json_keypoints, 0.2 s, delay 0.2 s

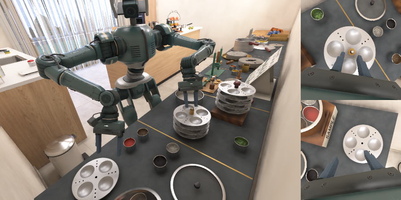R 496 -435 887, 32 -35 -88, -73 -68 0, 76. L 520 5 925, 36 -22 -91, -51 -86 0, 36. Base. Camera 925 -500 1350, -72 46 -52, 58 81 -7
{"right": {"points": [458.3, -393.0, 993.3, 531.6, -402.0, 887.3, 461.3, -467.2, 887.6]}, "left": {"points": [476.3, 31.5, 1034.1, 505.5, -18.8, 925.5, 534.1, 29.4, 925.3]}, "base": [0.0, 0.0, 0.000]}

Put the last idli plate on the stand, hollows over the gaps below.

{"right": {"points": [463.1, -439.1, 952.1, 531.4, -467.0, 846.0, 446.4, -511.3, 846.3]}, "left": {"points": [473.2, 76.6, 1088.6, 506.6, 22.6, 980.6, 534.8, 88.9, 980.2]}}
